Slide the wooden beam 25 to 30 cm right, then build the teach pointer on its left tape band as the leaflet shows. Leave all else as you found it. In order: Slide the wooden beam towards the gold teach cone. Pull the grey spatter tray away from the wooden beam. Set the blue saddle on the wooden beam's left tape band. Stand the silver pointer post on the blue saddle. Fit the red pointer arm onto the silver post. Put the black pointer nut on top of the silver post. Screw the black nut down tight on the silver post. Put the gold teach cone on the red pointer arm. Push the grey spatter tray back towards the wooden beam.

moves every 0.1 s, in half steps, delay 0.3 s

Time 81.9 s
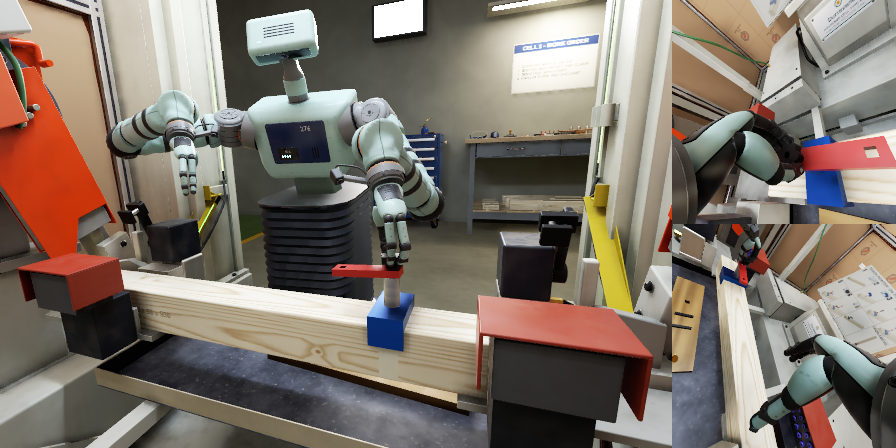C512 R418517440500600500532500405081t513490603i518589604m503590605e349488502 L518542381501600500506500600026t513480604i518442605m503441605e557531458

L504496501500618503500
L503496503500618503500e477460449
L501496501500618503500
L501496501501618501500t500488497i499507498m501504499
L501496501500618500500t500496500i500502500m500501500
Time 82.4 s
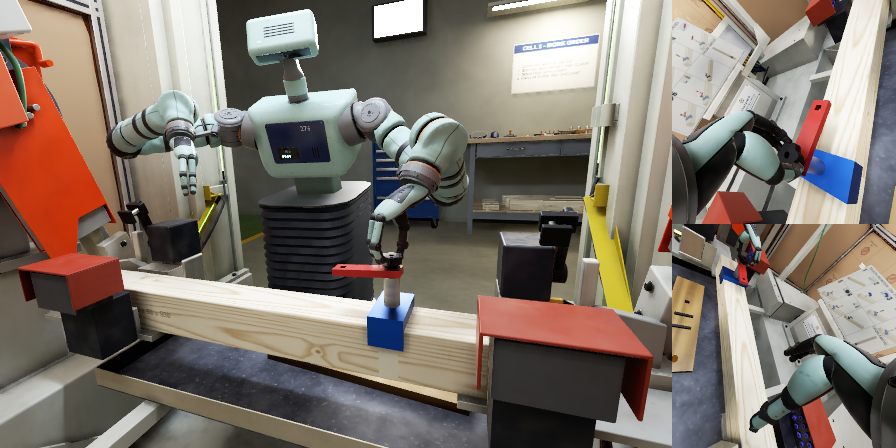C512 R418517440500600500532500405081t513490603i518589604m503590605e349488502 L519542381501600500593500538026t513480604i518442605m503441605e562522453

L501496501500610500500t500501500i500499500m500499500
L500494503500570500500t500501500i500499500m500499500
L500494503500516500500t500501500i500498500m500498500
L499496504500454500500t499502500i500498500m500497500e520534522
L499496504500406500500t499503500i500497500m500497500
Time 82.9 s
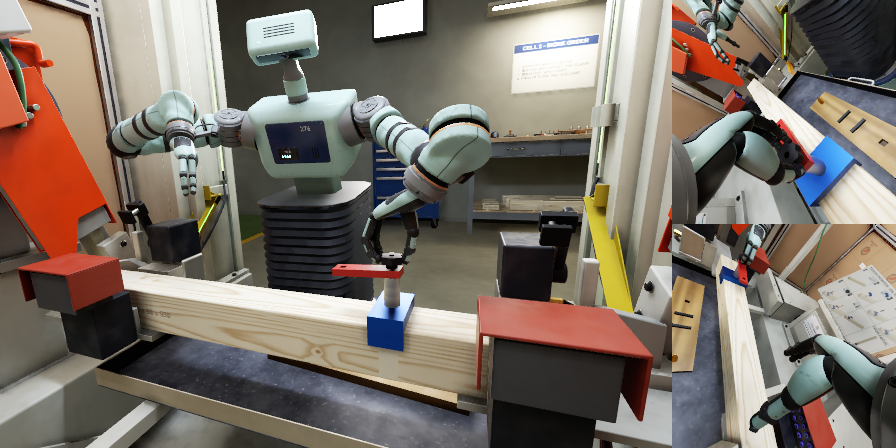C512 R418517440500600500532501405081t513490603i518589604m503590605e349488502 L519542381499600500584501446030t514482605i518440605m503440605e548505437

L501496504500386500500
L500496503500382500500i500499500e550568566
L497496500499382501500i500499500m500499500
L497498500499382501500e523546551
L500496500499382501500
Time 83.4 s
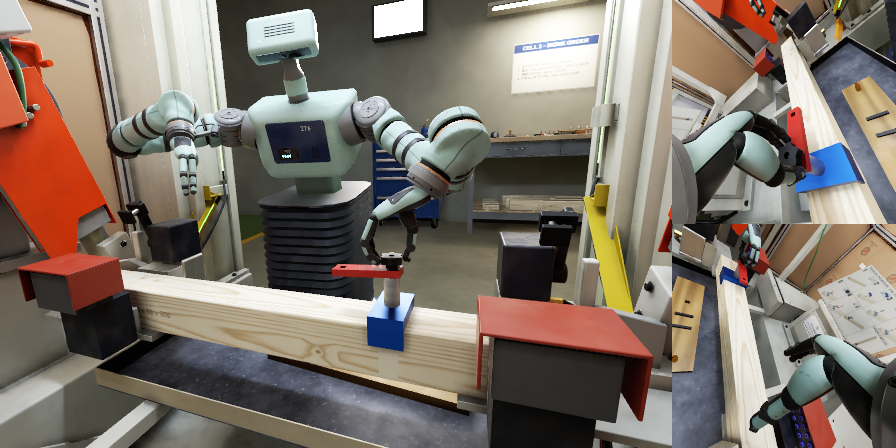C512 R418517440500600500532500405081t513490603i518589604m503590605e349488502 L519542381501600500598499522036t513485605i518437605m503437605e561520450

L499496501499382501500i499499500e490528521
L497496500499382501500m501500500
L499496499499382499500e439528488
L499496499499382499500
L499494499499382499500
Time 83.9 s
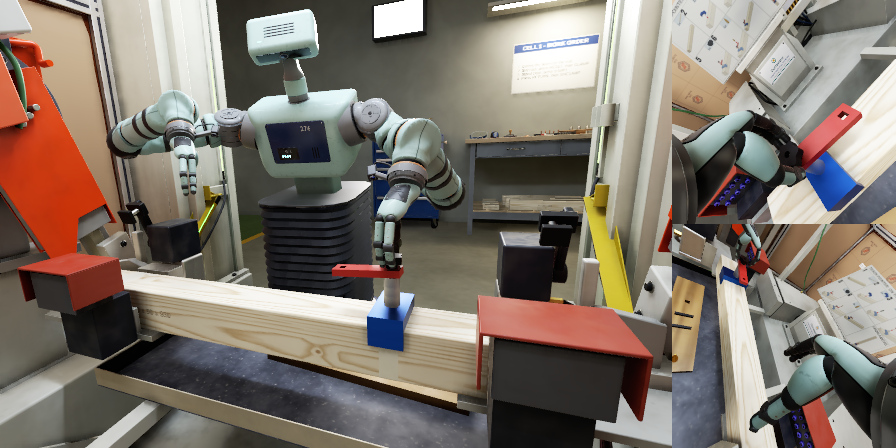C512 R418517440500600500532500405081t513490603i518589604m503590605e349488502 L518542381500600501522499597037t513485605i518436605m503436605e562529459

L500494500499382499500
L500494500500382497500t500497500i500502500m500503500
L499496501501380496500t500495500i500504500m500505500e330478479
L499496504501390496500t500499500
L496498504501434496500i500504500m500505500
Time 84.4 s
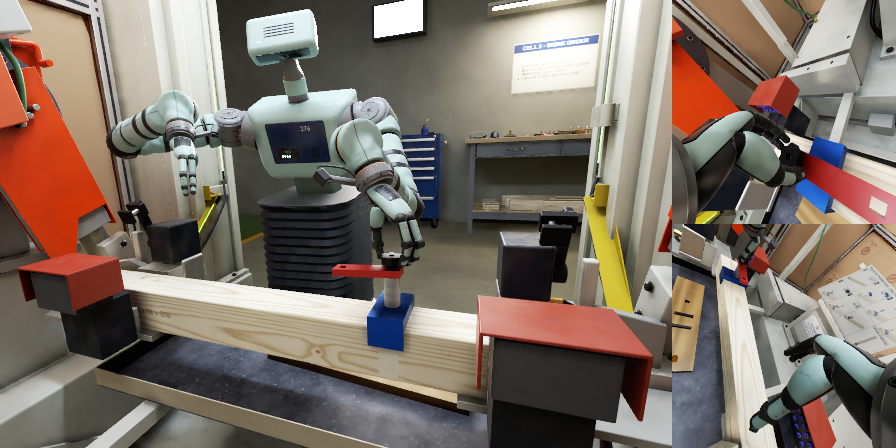C512 R418517440500600500532501405081t513490603i518589604m503590605e349488502 L519542380498600500422498562037t512486605i517436605m504436605e529535454

L496498504501478496500i500504500
Lt501495499i500501500m500501500
Lt501488498i500504499m500502499
L500496500499508499500t501482496i500507498m500504498
L501494501499548499500i500508498m500505498
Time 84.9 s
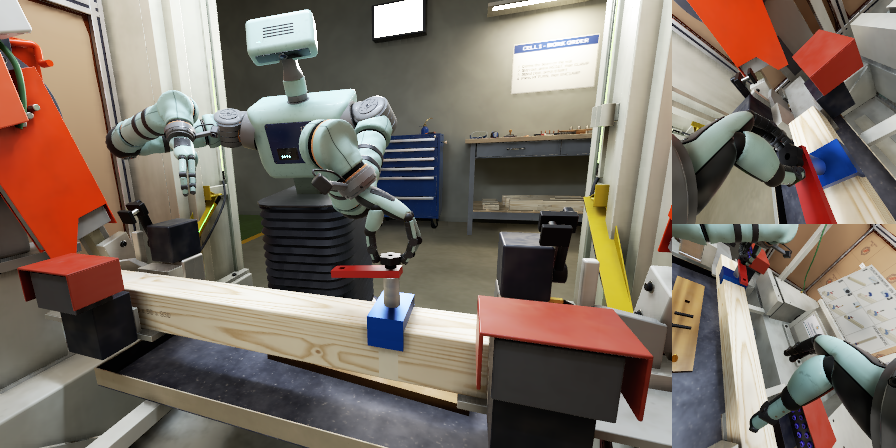C512 R418517440500600500532500405081t513490603i518589604m503590605e349488502 L519542380499600500401499515030t512485605i517442605m504442605e509529451

L501494501500594500500i500510498m500507498
L500494503500614500500
L500496506500618500500
L500496506501620501500
L499496504501620501500
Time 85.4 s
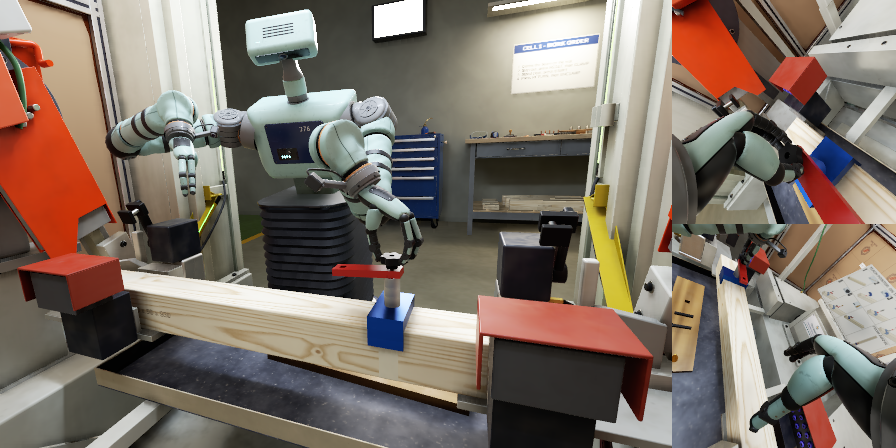C512 R418517440500600500532500405081t513490603i518589604m503590605e349488502 L518542380501600500425501567027t513481604i518442605m504441605e527536455

L500496506500620503500
L501496504500620503500
L503496503500618503500
L503496503500618503500e520470483
L503496503500618503500
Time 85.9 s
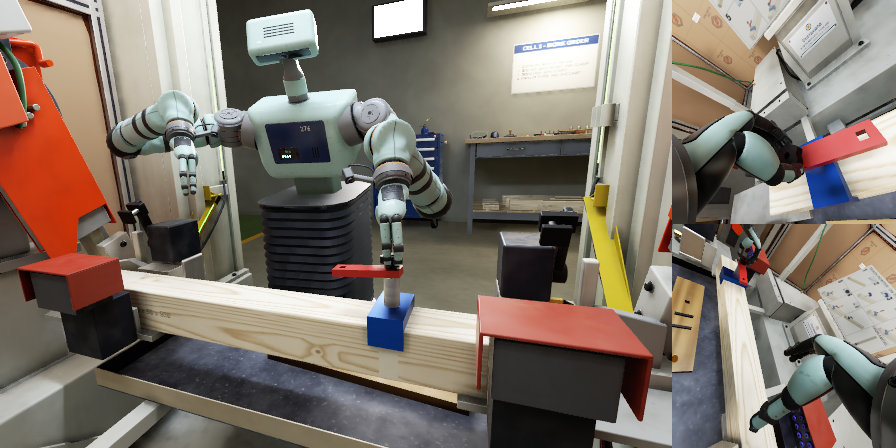C512 R418517440500600500532500405081t513490603i518589604m503590605e349488502 L518542381502600500529500596027t513481604i518442605m503442605e561530459

L503496503501618501500e477458449
L503496503501618501500
L501496501500618503500t499489497i500507498m500505498
L501496501501618501500t500496500i500502500m500502500
L501496501500610500500t500501500i500499500m500499500
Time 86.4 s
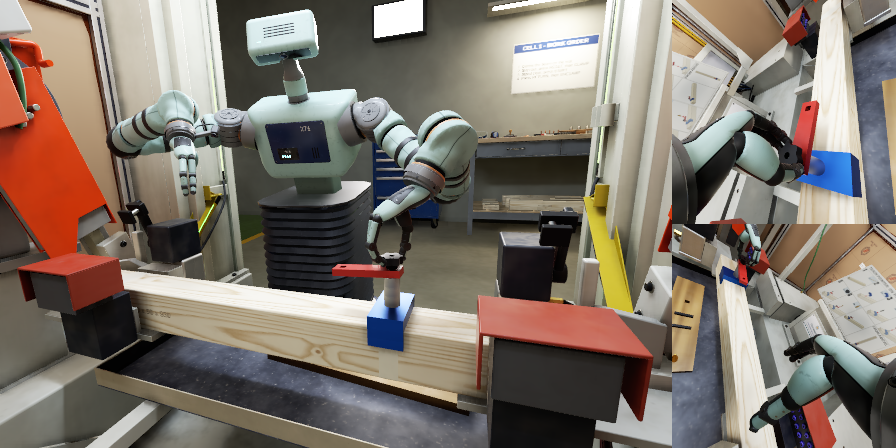C512 R418517440500600500532500405081t513490603i518589604m503590605e349488502 L518542381500600500599500516026t513481604i518442605m503442605e560519449

L501494501499568501500t500501500i500498500m500498500
L500494503500516500500t500501500i500498500m500498500
L500496503500454497500t499502500i500498500m500497500e521534521
L500496506500406497500t499503500i500497500m500497500
L501496504500386500500i500497500m500496500e559574566
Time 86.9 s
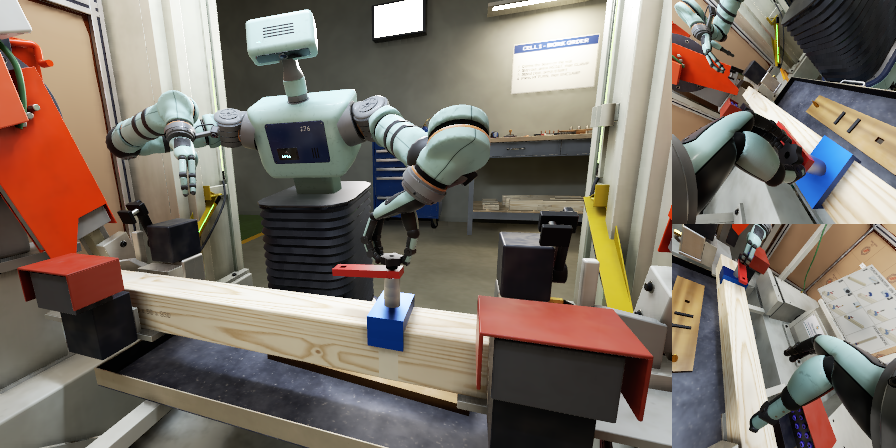C512 R418517440500600501532501405081t513490603i518589604m503590605e349488502 L519542381499600500584501446031t514483604i518440605m503440605e548505437

L499496501499382501500t500501500
L497496500499380501500e537556562
L497496500499382501500i500499500
L499496501497382503500e510536538
L499496501499382501500t499500500
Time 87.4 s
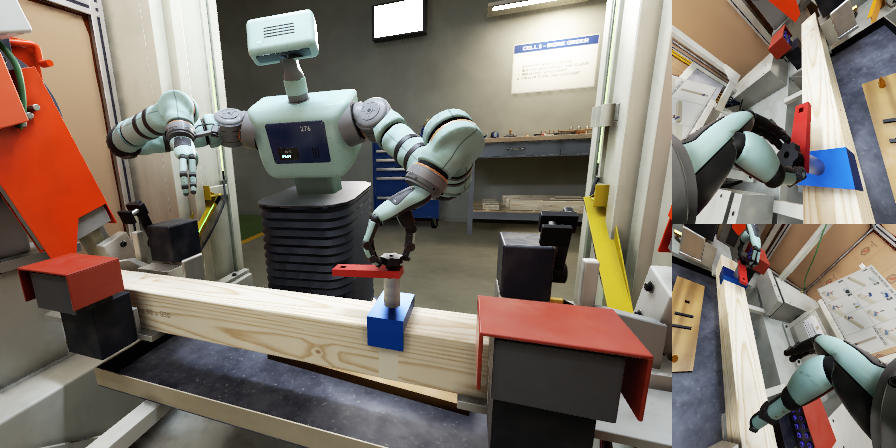C512 R418517440500600500532500405081t513490603i518589604m503590605e349488502 L519542381501600500594499533037t513486604i518436605m503436605e561520450

L497494500499382501500e466528503
L499496499497382500500
L499496499497380500500
L499494499499382499500
L500494500499382499500
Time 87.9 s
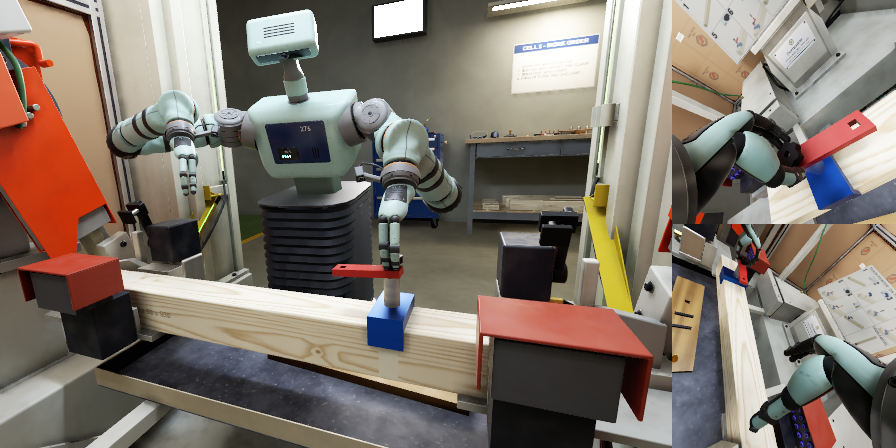C512 R418517440500600500532501405081t513490603i518589604m503590605e349488502 L518542381500600501501499600038t512486604i518436605m503435605e559531458

L500494500500382497500t500497500i500503500m500503500
L500494500500380497500t500495500i500505500m500505500e327478479
L497496503501390496500t501500500m500505500
L494498506501434496500t501501500i500505500m500505500
L497498506500476494500t501496500i500502500m500500499
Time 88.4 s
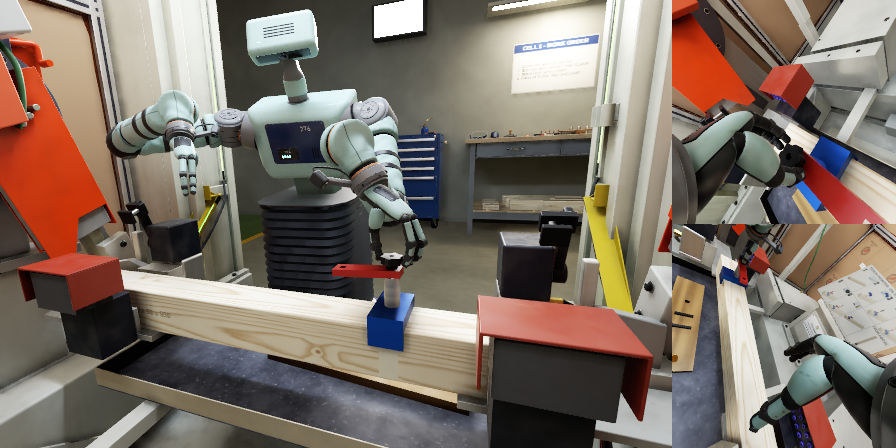C512 R418517440500600500532501405081t513490603i518589604m503590605e349488502 L519542379498600499410498543034t512484604i518438605m503438605e520533453

Lt501488498i499505499m500502499
Lt501482496i499508497m500504498
Li499510497
L501496501500508500500t501485496i500511497m500506498
L501494501500550500500
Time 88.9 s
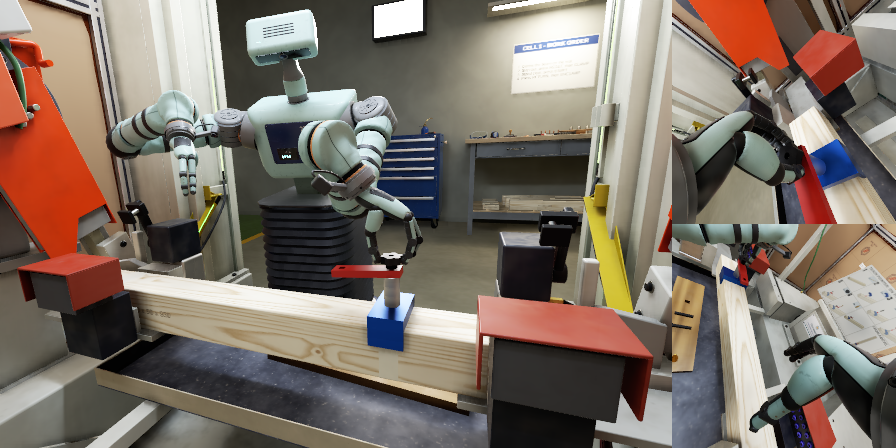C512 R418517440500600500532500405081t513490603i518589604m503590605e349488502 L519542380500600500401500514028t513481604i518441605m503440605e509529451

L501494501499594501500m501506499
L500494503499614501500
L499494504500618500500e652510517
L499496504501620501500
L500496506501620501500
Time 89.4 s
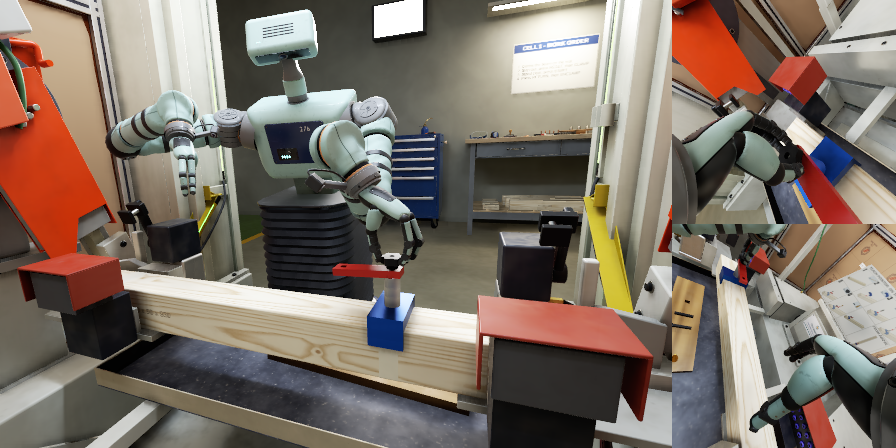C512 R418517440500600500532500405081t513490603i518589604m503590605e349488502 L518542380500600499426501567027t514481604i518442605m503441605e527536455

L500496506501618501500
L501496504500618503500
L501496504501618504500e548472499
L503496503500618503500
L503496503500618503500e495468468
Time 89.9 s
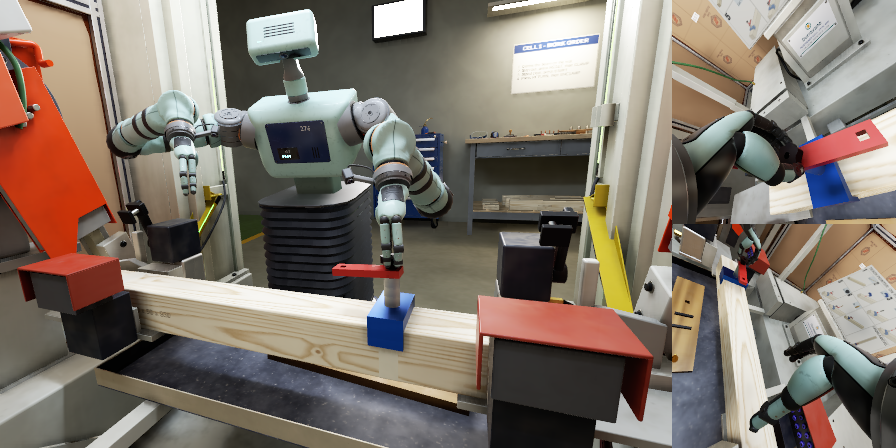C512 R418517440500600500532500405081t513490603i518589604m503590605e349488502 L518542381502600500528500596027t514481604i518442605m503441605e561530459

L503496503500618503500
L501496501500618503500t499485496
L501496501501618501500t499489498i499507499m500504499e443438427
L501496501501618501500t500496500i500502500m500501500
L501494501500610500500t500501500i500499500m500499500
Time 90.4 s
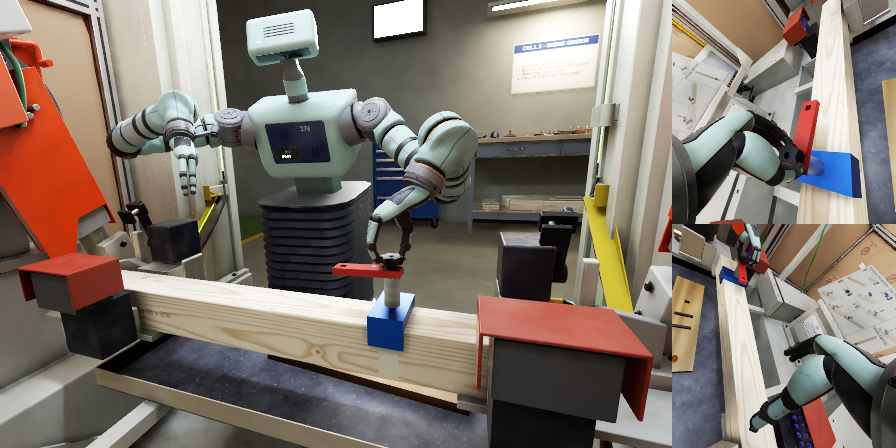C512 R418517440500600500532500405081t513490603i518589604m503590605e349488502 L518542381500600499599500516026t514481604i518442605m503441605e560519449

L501494501499568499500t500501500
L500494503499516499500t500502500i500498500m500498500
L499496504501454499500t500502500i500498500m500497500
L499496504501406499500t500503500i500497500m500497500e554566550
L500496503500386500500t500502500i500498500
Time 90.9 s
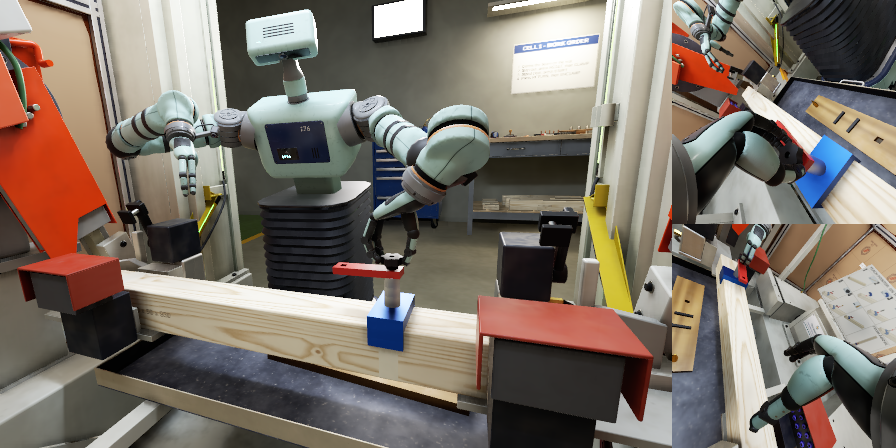C512 R418517440500600501532501405081t513490603i518589604m503590605e349488502 L519542381499600500584501446031t514483604i518440605m503440605e548506437

L500496503499380501500t500501500m500498500e550566569
L499496501499380501500t499500500i500499500
L499496501499382501500i499498500e525544552
L497496500499382501500t499500500
L499496499499382501500e489532520
